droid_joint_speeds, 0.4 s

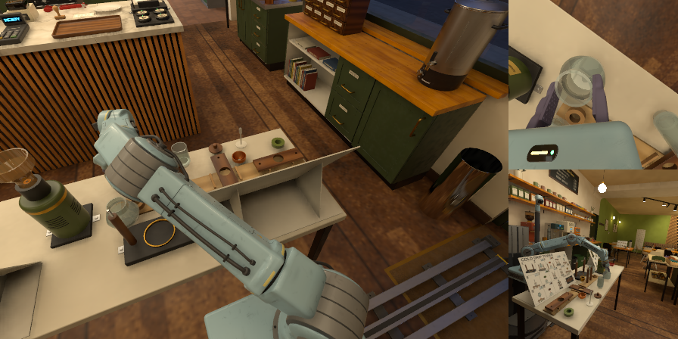R joints -39 65 -34 56 41 55 118, 736 361 99, 33 33 -89, 70 -71 -1, 48. Torso joints 457. Base. Camera 14 155 695, 62 -26 -74, -38 -92 0

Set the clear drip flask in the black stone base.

[-0.08, -0.40, -0.02, 0.30, -0.13, 0.24, -0.40, 0.47, 0.000, 0.000, 0.000, 0.000]
